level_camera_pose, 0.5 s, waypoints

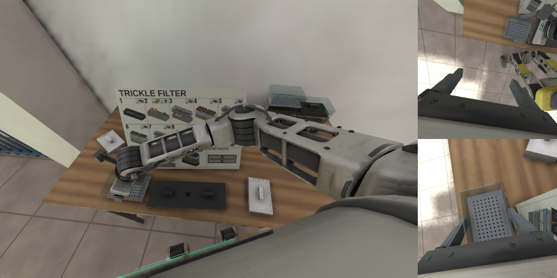R -286 475 175, -50 87 5, 10 0 99, 89. L -434 210 37, 0 100 0, 99 0 -15, 104. Base. Head -15 52. Camera 512, 0 79 62, 100 0 0
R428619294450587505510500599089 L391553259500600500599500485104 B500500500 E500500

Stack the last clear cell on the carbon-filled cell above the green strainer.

R430612294451587507513500599079
